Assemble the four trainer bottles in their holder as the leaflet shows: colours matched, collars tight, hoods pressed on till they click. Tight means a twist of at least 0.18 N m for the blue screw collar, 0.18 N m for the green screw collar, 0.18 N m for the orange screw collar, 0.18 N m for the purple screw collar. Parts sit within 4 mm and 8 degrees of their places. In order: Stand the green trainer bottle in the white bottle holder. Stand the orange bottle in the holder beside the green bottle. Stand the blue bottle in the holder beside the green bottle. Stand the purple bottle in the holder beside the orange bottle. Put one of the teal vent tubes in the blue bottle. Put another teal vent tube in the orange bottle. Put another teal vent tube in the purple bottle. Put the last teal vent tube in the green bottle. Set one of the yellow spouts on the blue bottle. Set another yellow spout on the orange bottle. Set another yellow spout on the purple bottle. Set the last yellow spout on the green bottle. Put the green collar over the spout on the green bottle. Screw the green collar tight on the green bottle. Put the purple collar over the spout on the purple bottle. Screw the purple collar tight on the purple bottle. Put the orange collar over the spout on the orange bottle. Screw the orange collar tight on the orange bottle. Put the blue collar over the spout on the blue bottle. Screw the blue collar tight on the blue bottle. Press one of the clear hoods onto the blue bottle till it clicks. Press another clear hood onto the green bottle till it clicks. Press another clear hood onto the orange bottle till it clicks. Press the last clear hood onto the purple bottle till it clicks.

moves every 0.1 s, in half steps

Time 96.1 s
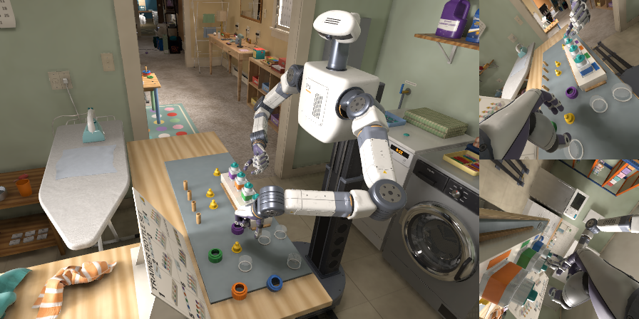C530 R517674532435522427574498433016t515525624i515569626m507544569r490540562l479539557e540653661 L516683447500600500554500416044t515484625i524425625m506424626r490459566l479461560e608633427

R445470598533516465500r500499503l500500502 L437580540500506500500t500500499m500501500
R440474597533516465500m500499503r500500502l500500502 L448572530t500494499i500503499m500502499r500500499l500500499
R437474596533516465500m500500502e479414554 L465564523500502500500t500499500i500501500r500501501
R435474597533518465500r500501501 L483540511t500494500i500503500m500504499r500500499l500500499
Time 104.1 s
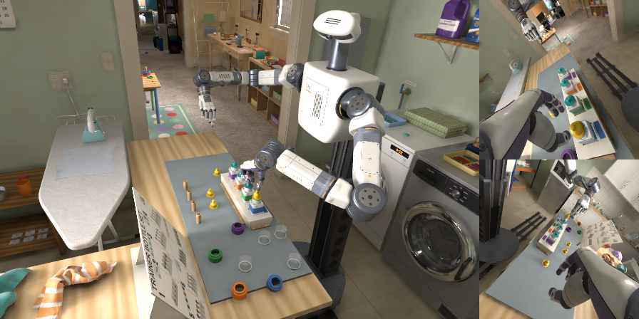C530 R470658612500600499536499407016t515525624i515569626m506543574r490540566l478539559e526618676 L520668498500600502551502414038t515481624i524427626m506427625r490458559l478459553e597639433

L418532534497500499500m500498500r500501504l501503504
L416558533r500500504l501502503
L416564533r500500502l501501503
L417566532r500500502
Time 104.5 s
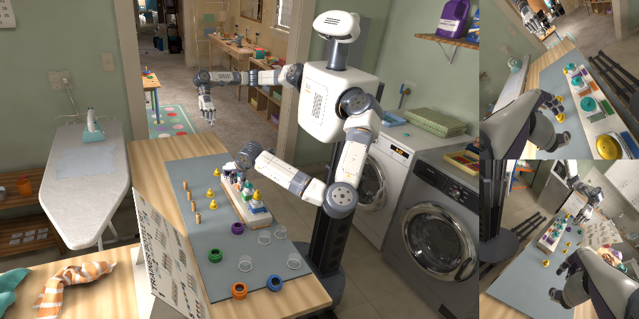C530 R470658613500600499536499407016t515525624i515569626m506543574r490540566l478539559e526618676 L503677505501600501551501414040t515481624i524426626m506426625r490459564l479462558e582645442

L417568532499500503500r500500502
L417568532r500500502l500500501
L419566531
L438562523
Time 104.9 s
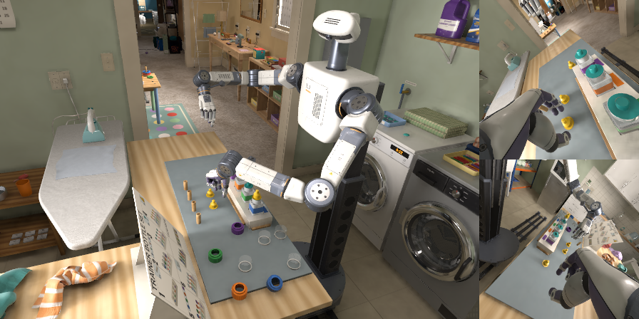C530 R470658613500600499536499407016t515525624i515569626m506543574r490540566l478539559e526618676 L486690511501600501551501414040t515481624i524426626m506426625r490459566l479462559e569649454

L459556517
L481536507
L494514501498500501500
hold
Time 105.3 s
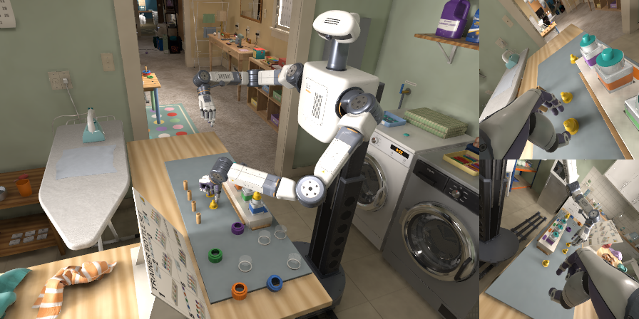C530 R470658613500600499536499407016t515525624i515569626m506543574r490540566l478539559e526618676 L481698513500600501551500414040t515481624i524426626m506425625r490459566l479462559e566650460

hold
hold
L500520500499498503500
L499540498t500495500i500506500m500505500
